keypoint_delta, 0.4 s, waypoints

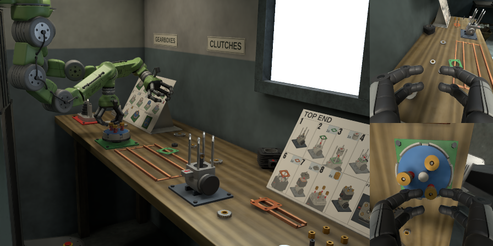R -348 469 1900, 0 100 0, -83 0 -55, 28, tips 19 -22 131, 18 22 131, -18 22 131, -18 -21 130. L -85 348 1955, 60 54 -59, -70 0 -72, 28, tips 18 22 130, 18 -22 130, -18 -22 131, -18 22 130. Base. Camera 548, 0 23 97, 100 -1 0

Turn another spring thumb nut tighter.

R507466501497499496502499505t500500500i500500500m500500500r500500500 L500500500503500503497500497t500501500i500500500m500500500r500500500 B500500500
